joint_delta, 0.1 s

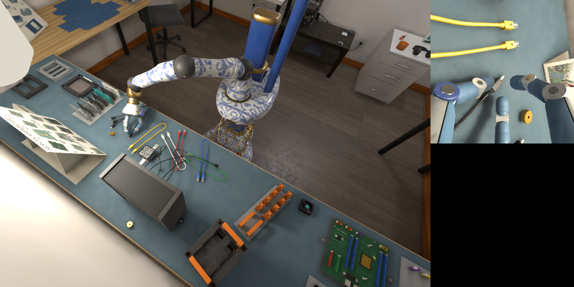R joints 34 67 -39 74 95 70 -61, 560 -421 35, 70 19 -69, 56 -75 37, 25, tips 0 -21 146, 18 10 147, -18 10 146. Torso joints 515. Base. Camera 937 221 953, -49 -18 -85, -45 89 7

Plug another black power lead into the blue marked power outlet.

R503519508475500495507499i500501500m500500500 B500500500
